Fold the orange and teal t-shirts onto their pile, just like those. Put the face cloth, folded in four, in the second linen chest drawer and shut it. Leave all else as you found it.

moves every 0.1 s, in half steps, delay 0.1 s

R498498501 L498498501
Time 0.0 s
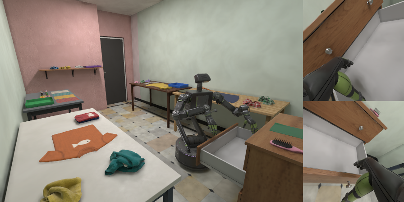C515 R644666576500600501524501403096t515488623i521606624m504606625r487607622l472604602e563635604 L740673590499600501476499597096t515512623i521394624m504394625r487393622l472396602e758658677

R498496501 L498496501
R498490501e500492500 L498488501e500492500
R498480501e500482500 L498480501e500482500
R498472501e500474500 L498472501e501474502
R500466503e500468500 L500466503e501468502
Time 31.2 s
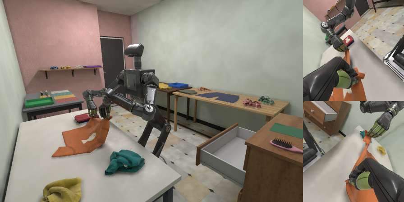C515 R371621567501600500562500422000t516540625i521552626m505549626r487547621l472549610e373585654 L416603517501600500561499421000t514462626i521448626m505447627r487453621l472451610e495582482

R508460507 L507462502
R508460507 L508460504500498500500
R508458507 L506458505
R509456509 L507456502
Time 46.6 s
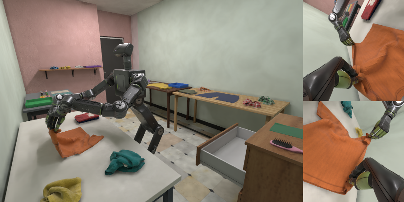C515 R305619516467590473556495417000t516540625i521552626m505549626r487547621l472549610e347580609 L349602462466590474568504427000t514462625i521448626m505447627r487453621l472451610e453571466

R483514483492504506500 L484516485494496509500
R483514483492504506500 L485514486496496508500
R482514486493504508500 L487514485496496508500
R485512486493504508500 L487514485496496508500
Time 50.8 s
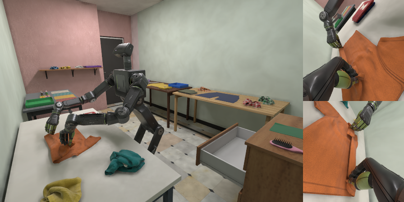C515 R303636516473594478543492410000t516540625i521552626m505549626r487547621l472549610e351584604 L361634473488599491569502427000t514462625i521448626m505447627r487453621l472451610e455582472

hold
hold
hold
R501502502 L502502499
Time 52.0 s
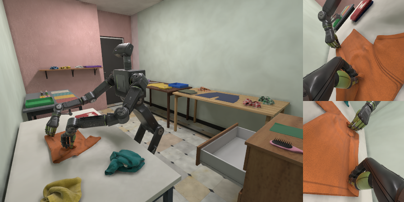C515 R303640515473594478542491410000t516540625i521552626m505549626r487547621l472549610e352585602 L362639473489599492569501427000t514462625i521448626m505447627r487453621l472451610e454583473

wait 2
Rt505539478 Lt506458477i498523489
R500496503t503527487i499486494m499496496r499506501l499506501 L504498499t504470486i499513494m500507495r499494501l499494501
R499496506t500502497i500506499m499512500r499515501l498515501 L506498498t502496496i500494499m499492497r499485501l498486501
Rt499484500i500517501m499525502r499522501l500521500 Lt501516499i500483500m500486499r500475502l500479500
R501496504t499479500i500519499m500520500r500516500l501518499 L503496498t501520500i500485499m500484499r500484500l502481499
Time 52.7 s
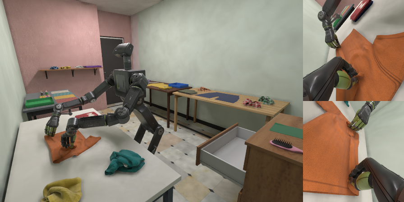C515 R302640516473594479542492410000t515541623i521556626m504556626r487557622l471559611e351585602 L363639472489599492569501427003t515460624i521444626m504441626r486443622l470441610e455583473

Rt500480501i500515499m500513499r501509499 Lt500519500i500484499m500486499r501491499
R500496503t500492500i500506499m500503498r501505499l501506499 L502496499t500507500i500493500m500494500r501496499l501495499
Ri500501500r501504500 L503496500t500501500i500497500m500499500
R501496504 L504496499l500499500
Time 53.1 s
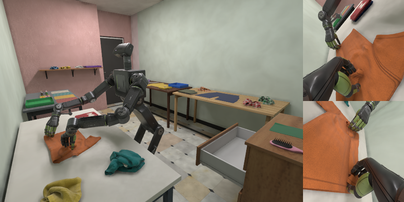C515 R302640516473594479542492410037t515521624i521573625m504573625r487571621l472574609e351584602 L363639472489599492569501427038t515480624i521427625m504426625r488428622l473426609e455583472

Rt500501500 L504496499i500501500
R501496504 L504498499
L504496499
R500486503 L504486499
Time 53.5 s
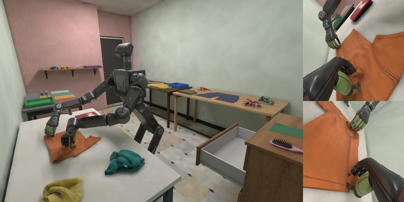C515 R302640517473594479542492410036t515521624i521573625m504573625r488573622l472575609e351584603 L364639471489599492569501427037t515479624i521428625m504427625r488427622l472425609e455583472

R502476503 L503476500
R502468503 L504468499
R502466506 L507466500
R503462508 L507462502
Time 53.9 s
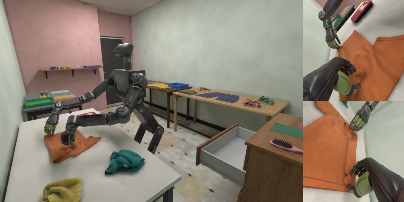C515 R301635517473594479542492410036t515521624i521573625m504573625r488573622l472575609e350584604 L364634471489599492569501427037t515479624i521428625m504427625r488427622l472425609e456582471

R505458506 L507460502
R505456511503498498500 L510458503502502499500
R509456513506494495500 L515458507502502496500
R516456518509492491500e482474506 L519458513505504494500
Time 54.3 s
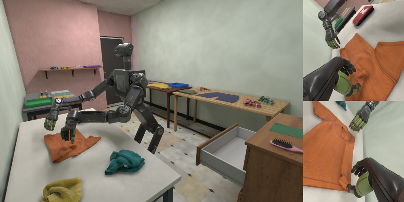C515 R302626519474594480543493410036t515521624i521573625m504573625r488573622l472575609e348582607 L366626472490599492568501427036t515479624i521428625m504427625r488427622l472425609e458579469

R522458523510490490500 L526458516505504494500
R527456530510490490500 L533460521504504492500
R534460532510490490500 L537462527504504492500
R535462534510492493500 L538466529505502494500
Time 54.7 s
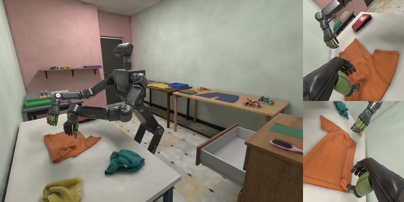C515 R307618524482597485549496413036t515521624i521573625m504573625r488573622l472575609e345578611 L372617475495600496566500425036t515479624i521428625m504427625r488427622l472425609e461576466

R536466536510492493500 L538470529505502494500
R533470535509492491500 L537474527505502494500
R528474529507494492500 L532476524504502495500
R519484516 L521484515
